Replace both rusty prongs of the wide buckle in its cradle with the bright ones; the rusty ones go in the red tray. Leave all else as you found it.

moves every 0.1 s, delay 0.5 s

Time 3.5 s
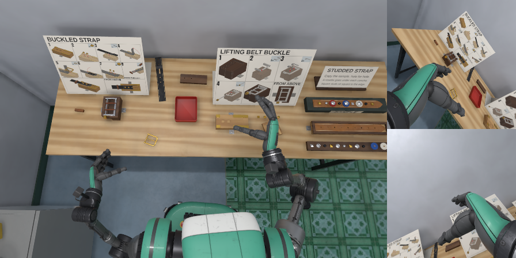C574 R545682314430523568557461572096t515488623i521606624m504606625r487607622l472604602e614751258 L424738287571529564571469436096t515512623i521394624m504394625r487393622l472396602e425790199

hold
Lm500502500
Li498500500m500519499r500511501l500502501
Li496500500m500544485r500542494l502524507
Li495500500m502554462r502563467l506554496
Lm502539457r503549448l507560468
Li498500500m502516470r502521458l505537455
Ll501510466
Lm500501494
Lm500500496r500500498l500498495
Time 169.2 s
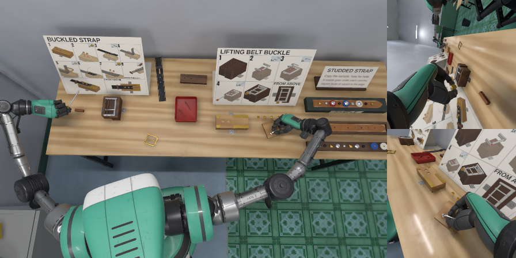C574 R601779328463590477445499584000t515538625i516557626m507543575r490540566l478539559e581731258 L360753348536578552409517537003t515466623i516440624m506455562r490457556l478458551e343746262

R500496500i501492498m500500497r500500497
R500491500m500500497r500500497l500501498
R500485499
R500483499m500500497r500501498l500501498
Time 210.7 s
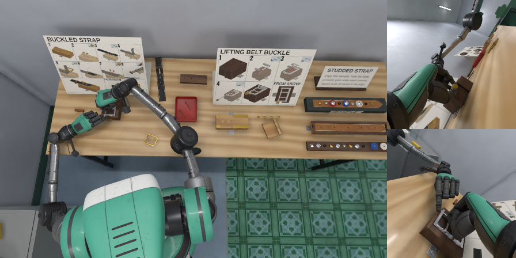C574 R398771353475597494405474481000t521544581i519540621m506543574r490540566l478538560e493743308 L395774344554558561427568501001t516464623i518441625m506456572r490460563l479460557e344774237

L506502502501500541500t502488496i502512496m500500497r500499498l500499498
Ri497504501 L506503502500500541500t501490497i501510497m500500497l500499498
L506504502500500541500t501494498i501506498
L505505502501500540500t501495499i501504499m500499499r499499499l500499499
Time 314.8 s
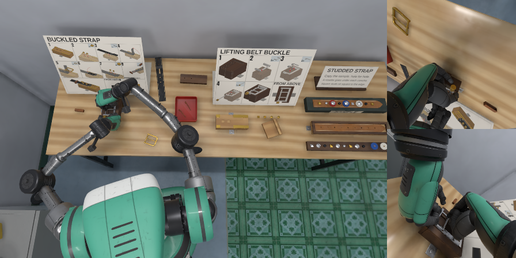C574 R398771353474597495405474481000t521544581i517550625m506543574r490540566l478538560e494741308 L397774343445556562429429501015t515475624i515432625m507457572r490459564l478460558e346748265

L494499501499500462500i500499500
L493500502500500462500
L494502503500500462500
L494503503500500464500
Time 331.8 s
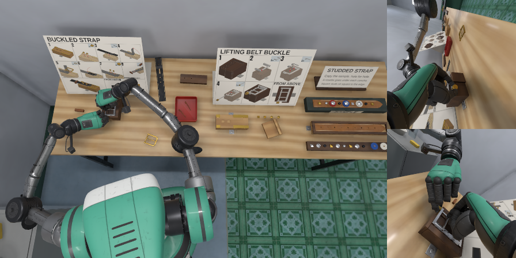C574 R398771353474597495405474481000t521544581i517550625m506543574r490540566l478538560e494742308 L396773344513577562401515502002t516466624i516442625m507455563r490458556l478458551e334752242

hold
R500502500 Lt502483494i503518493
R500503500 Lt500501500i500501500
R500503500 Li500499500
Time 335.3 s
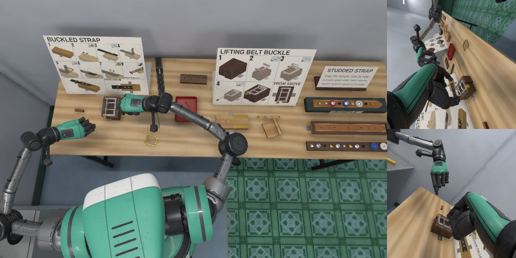C574 R428744338450587505414450508000t521544581i517548624m506543574r490540566l478538560e543744302 L387748326506578562400507502028t515483624i515423625m507456574r490460566l479461559e328737228

done
